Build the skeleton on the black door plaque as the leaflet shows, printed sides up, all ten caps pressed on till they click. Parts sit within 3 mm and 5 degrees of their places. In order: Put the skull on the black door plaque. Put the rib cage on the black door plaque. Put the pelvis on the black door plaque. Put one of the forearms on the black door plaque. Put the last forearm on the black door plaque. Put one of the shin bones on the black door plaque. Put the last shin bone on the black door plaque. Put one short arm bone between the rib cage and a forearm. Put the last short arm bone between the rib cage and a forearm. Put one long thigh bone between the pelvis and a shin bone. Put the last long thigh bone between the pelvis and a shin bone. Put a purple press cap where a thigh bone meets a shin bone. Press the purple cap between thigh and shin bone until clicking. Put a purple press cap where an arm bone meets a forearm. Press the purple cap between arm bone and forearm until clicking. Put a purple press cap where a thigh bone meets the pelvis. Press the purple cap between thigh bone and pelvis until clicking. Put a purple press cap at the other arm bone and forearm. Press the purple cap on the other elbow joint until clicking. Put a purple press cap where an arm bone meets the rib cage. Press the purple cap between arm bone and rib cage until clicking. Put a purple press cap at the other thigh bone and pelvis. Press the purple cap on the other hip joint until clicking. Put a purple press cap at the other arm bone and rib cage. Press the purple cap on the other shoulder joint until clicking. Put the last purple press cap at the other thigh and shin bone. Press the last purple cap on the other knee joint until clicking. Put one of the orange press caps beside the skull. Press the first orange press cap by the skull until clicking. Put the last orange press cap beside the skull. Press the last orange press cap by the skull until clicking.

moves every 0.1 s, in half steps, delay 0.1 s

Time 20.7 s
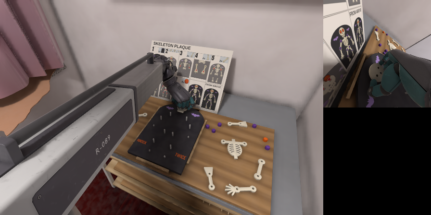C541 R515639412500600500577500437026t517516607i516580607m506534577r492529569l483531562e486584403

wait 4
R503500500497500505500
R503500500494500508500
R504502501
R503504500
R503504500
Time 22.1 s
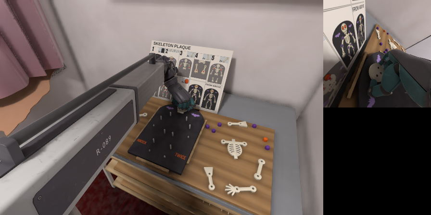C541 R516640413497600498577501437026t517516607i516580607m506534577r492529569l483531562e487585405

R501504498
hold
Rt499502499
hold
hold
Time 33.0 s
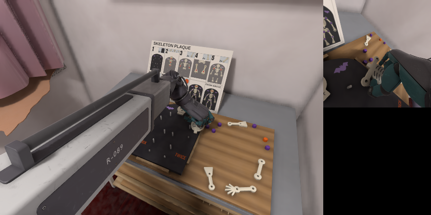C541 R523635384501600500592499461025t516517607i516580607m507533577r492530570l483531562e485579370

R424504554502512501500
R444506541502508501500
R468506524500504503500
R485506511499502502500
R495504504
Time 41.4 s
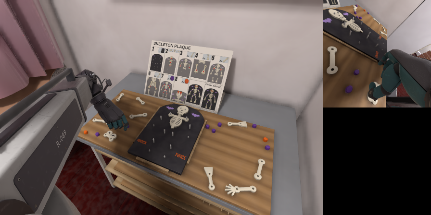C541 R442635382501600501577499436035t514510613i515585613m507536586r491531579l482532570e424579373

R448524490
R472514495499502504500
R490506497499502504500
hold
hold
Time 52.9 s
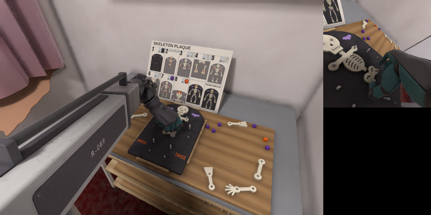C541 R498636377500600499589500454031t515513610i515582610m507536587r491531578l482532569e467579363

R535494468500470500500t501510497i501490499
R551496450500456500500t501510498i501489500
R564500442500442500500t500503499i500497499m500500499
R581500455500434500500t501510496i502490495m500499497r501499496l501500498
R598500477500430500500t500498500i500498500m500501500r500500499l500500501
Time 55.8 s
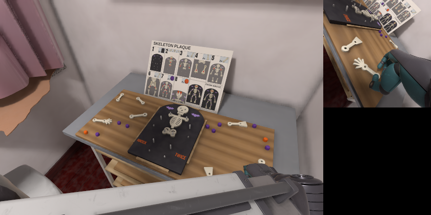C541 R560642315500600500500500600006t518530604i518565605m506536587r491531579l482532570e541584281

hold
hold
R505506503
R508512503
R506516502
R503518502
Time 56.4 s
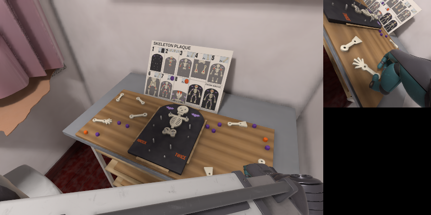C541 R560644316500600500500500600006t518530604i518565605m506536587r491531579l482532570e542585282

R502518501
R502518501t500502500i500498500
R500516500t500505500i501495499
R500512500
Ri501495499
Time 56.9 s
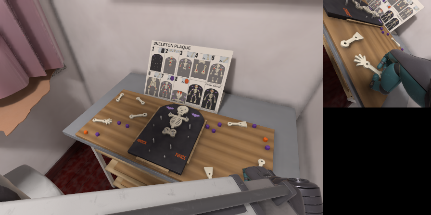C541 R561648316500600500500500600002t518532604i518563604m506536587r491531579l482532570e542589282

Rt500502500
Rt500502500i500496500
R502504501t500502500i500496500
Rt500503500i500500501
Rt500501499i500499500m500500499r500500498l501500500
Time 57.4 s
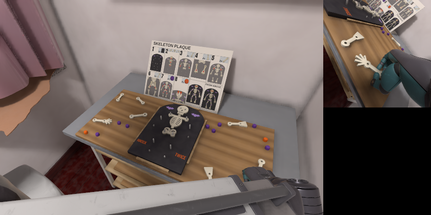C541 R561648316500600500500500600000t517535604i519559604m506536587r491531579l482532570e542589282

Rt501502498i501497499m500498496r500499496l501500497
Rl502499496
Rt500503498i500496498m500498496r500499496l502499496
R501504498t500503499m501498496r500499496l502499496
Rm501498496r500499496l501500497
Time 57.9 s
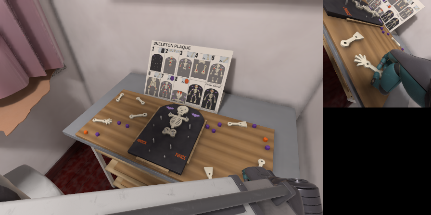C541 R561648316500600500500500600000t518536603i519559603m506534583r491530575l483531566e542589282

R501496498m500499496r500499496l501500497
R503488500i501496499m500499496r500499496
R503480500r500499496l500500498
R502472501499498502500m500500497r500500496
R499460504
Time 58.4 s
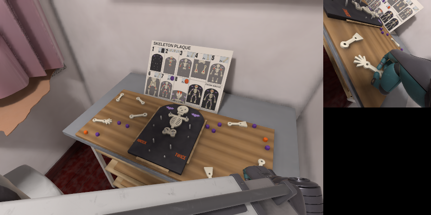C541 R561646316500600500500500600000t518537604i519558604m507532577r492529570l483530562e542587282

R495454511500494500500
R484458526500484500500m500500498r500500497l501500500
R473464545499474502500
R459476567498462503500
R448488586499452504500
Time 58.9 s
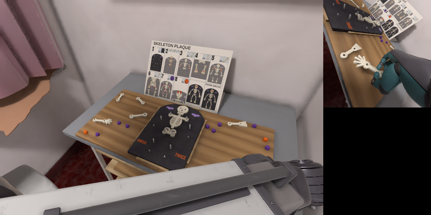C541 R556635323500600499486501599000t518537604i519558604m507533574r492529568l483530560e542577291

R441496596499444504500
R439498602498442503500
R438498603498442503500
R435500604498440503500
R437502602498440503500
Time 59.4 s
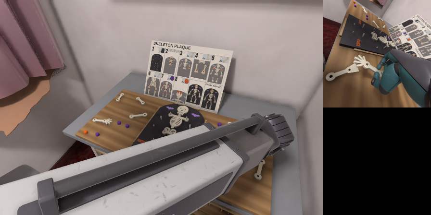C541 R542634346499600496444503583000t518537604i519558604m507533574r492529568l483530560e541577314

R437502602498442503500
R439500599498444503500
R442502591499446502500
R452512577499456502500
R464520558499466502500
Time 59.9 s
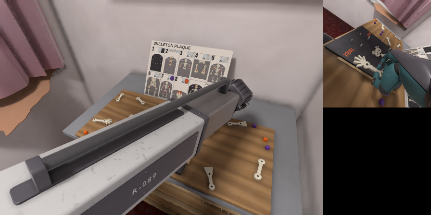C541 R525634371501600493410504543000t518537604i519558604m507533574r492529568l483530560e535578349

R480518535500480503500
R491512516500490503500
hold
R502502501
hold
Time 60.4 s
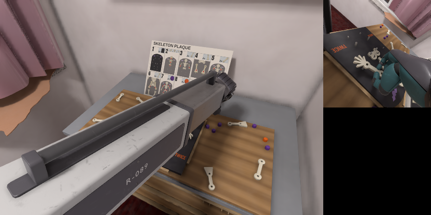C541 R520637380502600492404504527000t518537604i519558604m507533574r492529568l483530560e532581361

hold
hold
hold
hold
R501498498
hold
hold
R503500500
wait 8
R501502498502502501500
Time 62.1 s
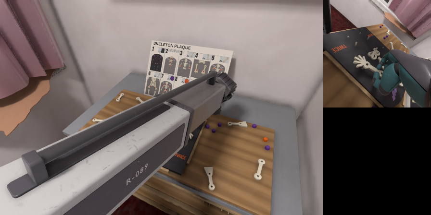C541 R520637380502600492404504527000t518537604i519558604m507533574r492529568l483530560e532581361

R502504497503504502500
R502504497
R501504498
R500504500
R501506498
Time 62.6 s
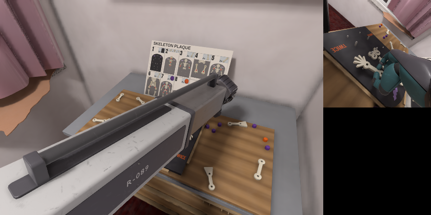C541 R520638380500600494404502529000t518537604i519558604m507533574r492529568l483530560e532582360

R503506500
R503506500
R500508500
R501508498
hold
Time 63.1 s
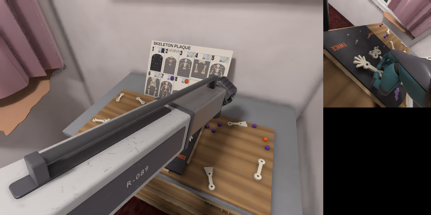C541 R520640380500600494404502529000t518537604i519558604m507533574r492529568l483530560e532584360

hold
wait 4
R502506501
R502514501t500502499i500495497
R501518498
R501516498
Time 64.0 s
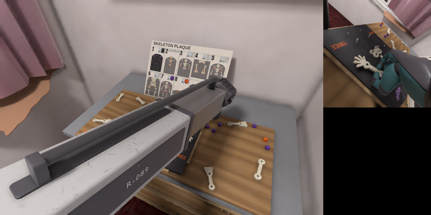C541 R520642380500600494404502529000t518536604i519558604m507533574r492529568l483530560e532585360

R501510498
R502506501
hold
hold
R501500498
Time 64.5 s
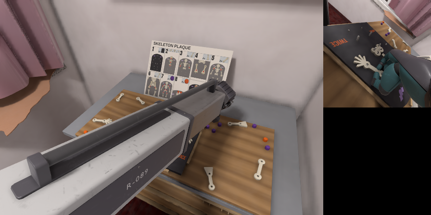C541 R520644380500600494404502529000t518536604i519558603m507533574r492529568l483530560e532588360

hold
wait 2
Rt500501499i500498499r500500499
R503498500t500500501i500499500r500500501l501500500
Rt500499500i500501500r499500500l499500500
Rr500500499l499500500
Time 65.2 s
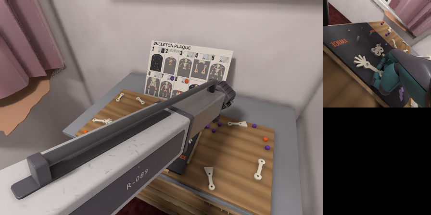C541 R520644380501600494404502529000t518536605i519558604m507533574r492529568l483530560e532588360

Rt500499500i500501500r500500499l501500500
Rt500498500i500501500l501500500
Rt500494500i499505501m500500501r500500501l501500501
Rt500494501i499506501m500502504r500500503l500501504
Rt500497500m500502506r499502505l500501505
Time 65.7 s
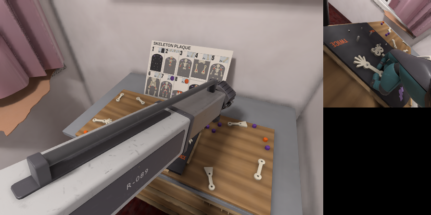C541 R520644380501600494404502529001t518531605i518562604m507533574r492529569l483530560e532588360

R500498500t500500499m500502506r499502505
R500492500m499502506r499502506l500500505
R503484500l500500505
R503474500m500501504
R500468500m500501503r500500501
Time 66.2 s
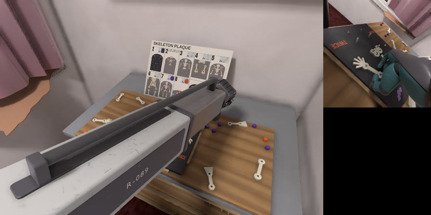C541 R520642380501600494404502529006t518530604i518566605m506536582r491531577l482531567e532586360

R494468501500498500500l500501502
R486474502500492500500m500501502
R465482507502482501500m500500502l500501502
R440490516502472501500l500501502
R410496522502462501500
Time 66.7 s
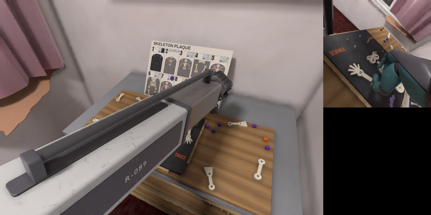C541 R514635381501600495402502520006t518530604i518566605m506536586r491531578l482532569e529580361

R390498527500452503500
R379498529500446503500
R376498529502444501500
R373500529502444501500
R372500531502444504500
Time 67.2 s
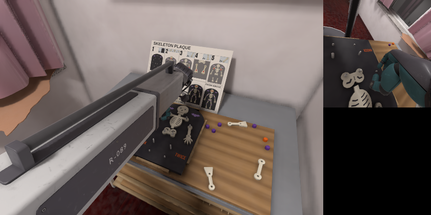C541 R481635389504600497405502470006t518530604i518566605m506536586r491531578l482532570e495579380

R373500529502444504500
R373498529502444504500
R373500529500444503500
R373500529499444504500
R375500531499444504500
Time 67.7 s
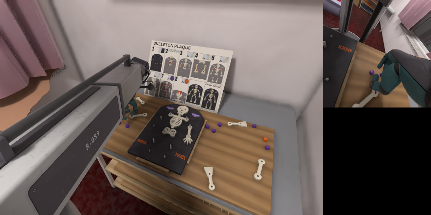C541 R446635397503600499432501426006t518530604i518566605m506536586r491531578l482532570e459580396

R376504532501444506500
R377516530502446504500
R388528526500452503500
R412530520500462503500
R437526516500472503500
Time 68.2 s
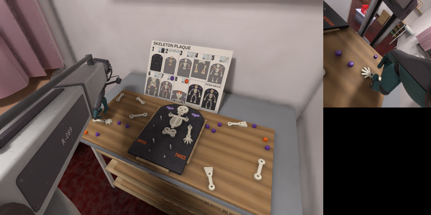C541 R418639404501600500469500405006t518530604i518566605m506536586r491531578l482532570e429583406

R464516509500482503500
R483508503
R497502500
hold
hold
hold
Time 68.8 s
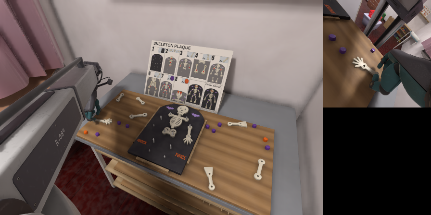C541 R410642406500600500480500402006t518530604i518566605m506536586r491531578l482532570e417587409

hold
R502510497
R502520497
R502526497
R501524498t500502500i500498500
R503520500500498500500t500505500i501495499
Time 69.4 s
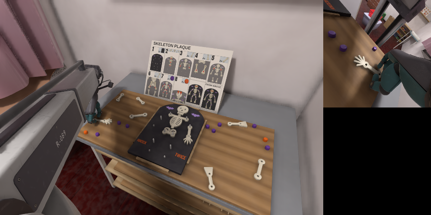C541 R410646405500600500480500402006t518530604i518566605m506536586r491531578l482532570e417590409

R503512500
R503506500i501495499
hold
Rt500501500i500496500
R503504502t500502500i500496500
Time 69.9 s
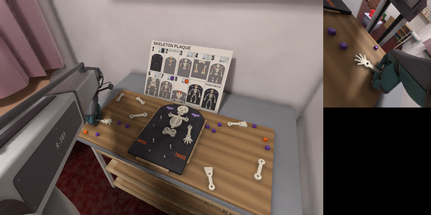C541 R410648405500600500480500402000t517535604i519561604m506536586r491531578l482532570e417592409

hold
Rt500503500i500496500
Rt500500499i500499500
Rt501502498i501497499m500499497r500499496l501500498
Rm500498496l501499496
Rt500503499m500498496r501499496
R503502502m500498496r501499496l501499496
R503496502m500498496r500499496l501500496
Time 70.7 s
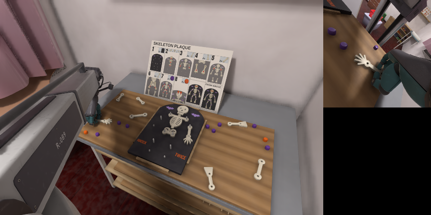C541 R410648405500600500480500402000t518537603i519560603m506534582r492530575l482531566e417592409

R503488502i500496499m500499496r500499496
R503478500m500499496r500499496l501500497
R503470500m500500497r500499496
R506460499499502502500t501504498m500500497r500500496
R510452500500506500500
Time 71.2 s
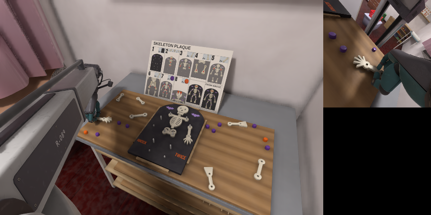C541 R411642405500600500480500402000t517537604i519559604m507533576r492529569l483531561e418587409

R521454498500518500500
R538464495500528500500
R556476494498542499500
R569486493500554497500
R579492493500560497500
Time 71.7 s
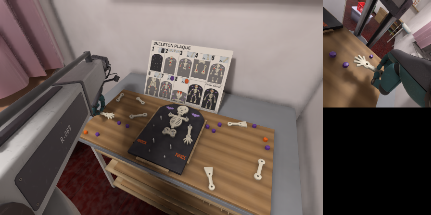C541 R419634404501600500456500410000t518537603i519559604m507533575r492529568l483531560e428580407

R582496492501562498500
R583498491501564498500
R583498491500564497500
R583498491498564499500
R583500491498564499500
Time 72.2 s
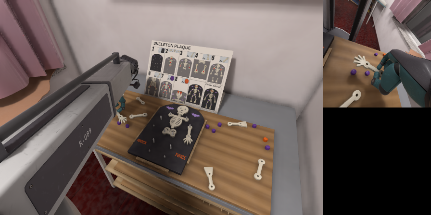C541 R443634402502600498411501454000t518537603i519559604m507533575r492529568l483531560e462578394

R583500491500564497500
R583500491500562497500
R582500492500562497500
R582500492498564499500
R583500491498564499500
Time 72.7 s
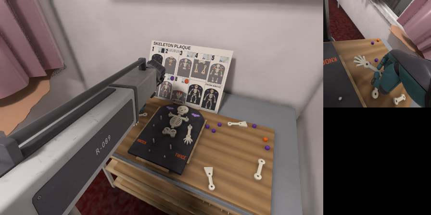C541 R462634400502600495400502505000t518537603i519559604m507533575r492529568l483531560e481578382

R583498491498562499500
R580500491500560497500
R575502492500556497500t500503499i501496498m500500499r500500497
R562510493498548499500
R546518494498536499500
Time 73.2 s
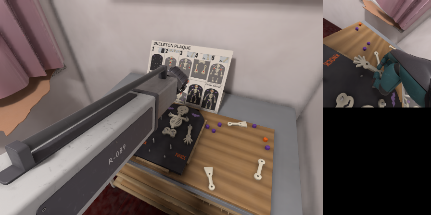C541 R482634397499600493417503556000t518537604i519559604m507533575r492529568l483531560e497578367

R528518495500520497500
R516510499501510498500
R506504499
hold
R501500498
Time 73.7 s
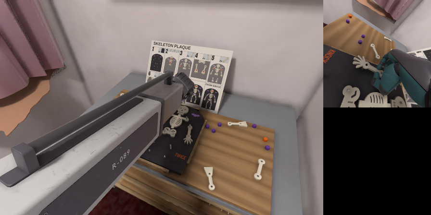C541 R487637397498600493426503568000t517537604i519558604m507533574r492529567l483531560e501580363

R503500500
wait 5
R500502500496504499500
R498504499491508499500
R500506500
R503506500
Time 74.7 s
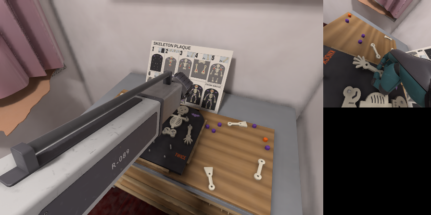C541 R487638397499599489428507570000t517537604i519558604m507533574r492529567l483531560e500581363

R504506498
R501504498
R501504498
R503506500
R503508500
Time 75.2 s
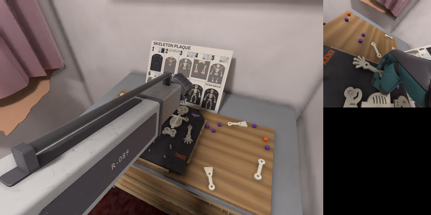C541 R487639396499599489429507570000t517537604i519558604m507533574r492529567l483531560e500582363

R503506500
R503504500
hold
hold
hold
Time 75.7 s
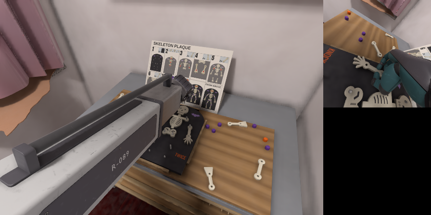C541 R487641397499599489429507570000t517537604i519558604m507533574r492529567l483531560e500583363

hold
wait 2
R500506500
R501512498
R501516498
R503516500
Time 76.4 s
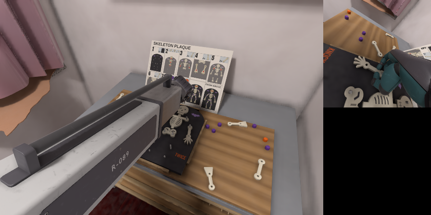C541 R487642396499599489429507570000t517536604i519558604m507533574r492529567l483531560e500584363

R503512500
R501508498
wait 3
Rt501502499i500499499r500500499l501500500
R502498501t501500500i500501500r500500499l500500499
Rt500499500r499500500l500500501
Rr499500500l500500501
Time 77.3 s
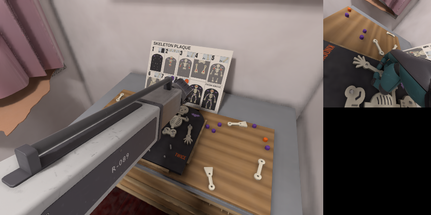C541 R487644397499599489429507570000t518536604i519559604m507533574r492529567l483531559e500586364

R501500498t500499500i500501500r500500501
Rt500498500r501500500
Rt499494500i499505501
Rt500493501i499505501m500501506r500500503l500501504
Rt500497499i499505501m500502509r499502505l500501505
R503498500t501500499i499504501r499502505
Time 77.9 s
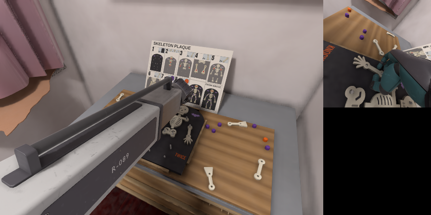C541 R487644396499599489429507570004t517529605i519563604m507533576r493529570l483531562e500586363

R503492500m499503507r499502505
R503486500i499500500m499504507l500500502
R503476500i500499500m500502505l500500502
R503470500r500500503l500501505
R507468500499502502500r500500502l500501505
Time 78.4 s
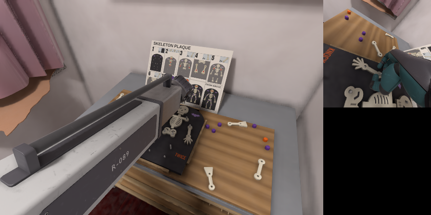C541 R487640396499599489429507570006t518530604i518566605m506537586r491531576l482531566e500583363

R518472498500506500500l500501502
R541480495502512501500l500500502
R565490492503518500500
R595496492503528500500
R614498488504536498500
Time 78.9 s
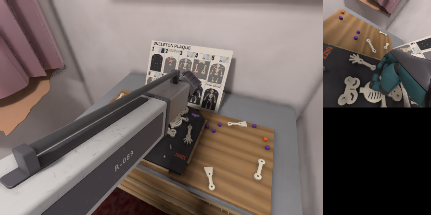C541 R497635395498600491436506577006t518530604i518565605m507537587r491532578l482532570e505578361

R628498486504540498500
R631498486505540496500
R635500486505540496500
R634500485505540496500
R634500485503542495500
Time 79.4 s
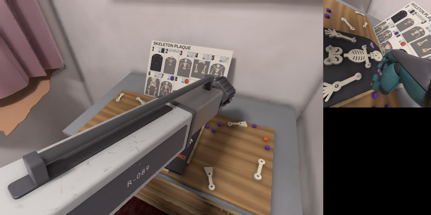C541 R534635392496600496471502596006t518530604i518565605m507536587r491532578l482532570e532579350

R631506486503542495500
R627520488502540494500
R616532490502536494500
R593532490502528494500
R569526493502522497500
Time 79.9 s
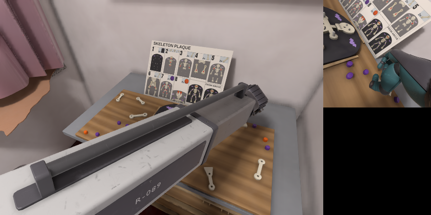C541 R563639389498600499502501600006t518530604i518565605m507536587r491532578l482532570e547582345

R540518496502514497500
R520510497
R507504497
hold
hold
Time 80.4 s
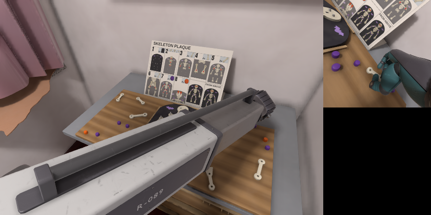C541 R571642388500600500510500599006t518530604i518565605m507536587r491532578l482532570e553586344

hold
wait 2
R502510504
R503522507499498502500
R504526505
R502524501500498500500t500502500i500498500
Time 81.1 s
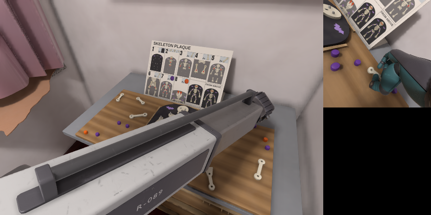C541 R571646389499600500509500600006t518530604i518565605m507536587r491532578l482532570e554589345

R501520498t500505500i501495499
R501514498
R501508498i501496499
Ri500496500
Rt500502500
